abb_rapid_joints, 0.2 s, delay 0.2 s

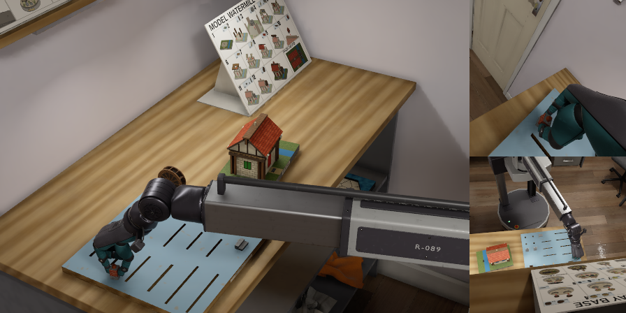R joints -2 90 244 -3 -53 5, 885 32 889, 0 0 -100, 100 -4 0, 0, tips 15 34 121, 16 61 122, 6 35 83, -9 31 75, -18 31 67. Torso joints 592. Base. Camera 345 1084 1954, 20 -80 -56, -97 -24 -2
MoveAbsJ [-1.7,89.8,243.6,-3.0,-52.9,4.7], vmax, fine, tool0;
g_MoveTo 0.0;
Set_thumb [15.3,34.4,121.5];
Set_index [15.9,61.3,122.1];
Set_middle [6.4,34.9,83.4];
Set_ring [-8.6,30.7,75.4];
Set_little [-17.7,31.3,67.4];
Set_torso [592.1];
Set_base [0.0,0.0,0.0];

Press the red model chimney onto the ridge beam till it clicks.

MoveAbsJ [-1.7,90.9,243.7,-3.0,-54.0,4.7], vmax, fine, tool0;
g_MoveTo 0.4;
Set_thumb [18.4,62.5,107.8];
Set_index [21.0,32.8,110.7];
Set_middle [6.4,32.9,77.3];
Set_ring [-8.5,29.2,69.7];
Set_little [-15.9,30.1,60.8];
